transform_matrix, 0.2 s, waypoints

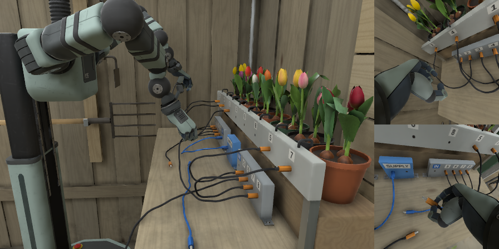R 476 -134 927, 7 48 -87, 69 -65 -31, 1, tips 14 28 90, 16 46 91, 5 37 53, -9 36 47. L 484 262 1031, 0 0 -100, -77 -64 0, 12, tips 14 -22 90, 14 -57 91, 6 -37 63, -8 -34 55. Base. Camera 429 -961 1198, 5 96 -26, 100 -6 -1
right matrix: 0.719 0.691 0.067 0.476 0.584 -0.655 0.480 -0.134 0.376 -0.306 -0.875 0.927; gripper: 0.001; thumb: 0.014 0.028 0.090; index: 0.016 0.046 0.091; middle: 0.005 0.037 0.053; ring: -0.009 0.036 0.047
left matrix: 0.642 -0.766 0.001 0.484 -0.766 -0.642 -0.002 0.262 0.002 0.000 -1.000 1.031; gripper: 0.012; thumb: 0.014 -0.022 0.090; index: 0.014 -0.057 0.091; middle: 0.006 -0.037 0.063; ring: -0.008 -0.034 0.055
base: 0.000 0.000 0.000

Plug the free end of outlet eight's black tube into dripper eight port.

right matrix: 0.813 0.578 0.075 0.478 0.460 -0.715 0.526 -0.147 0.358 -0.393 -0.847 0.952; gripper: 0.000; thumb: 0.019 0.053 0.072; index: 0.022 0.023 0.070; middle: 0.005 0.037 0.052
left matrix: 0.642 -0.766 0.002 0.484 -0.766 -0.642 -0.002 0.261 0.003 0.000 -1.000 1.031; index: 0.014 -0.058 0.091
